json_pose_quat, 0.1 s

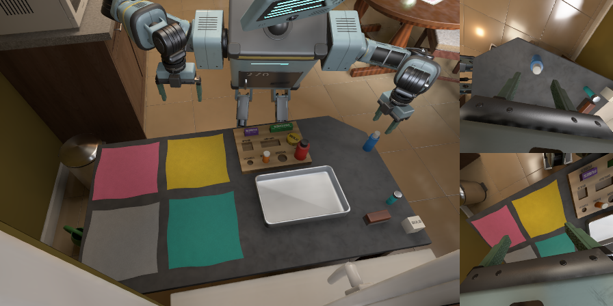R 370 -320 312, 0 0 -100, 0 100 0, 110. L 337 422 159, 1 -1 -100, 93 36 0, 61. Base. Camera 1035 -124 925, -58 -3 -81, -4 100 -1
{"right": {"position": [0.370, -0.320, 0.312], "rotation": [0.001, 0.000, -1.000, 0.000], "gripper": 0.110}, "left": {"position": [0.337, 0.422, 0.159], "rotation": [0.006, 0.565, 0.825, -0.001], "gripper": 0.061}, "base": [0.000, 0.000, 0.000]}

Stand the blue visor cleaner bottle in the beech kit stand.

{"right": {"position": [0.369, -0.319, 0.312]}, "left": {"position": [0.337, 0.423, 0.156]}}
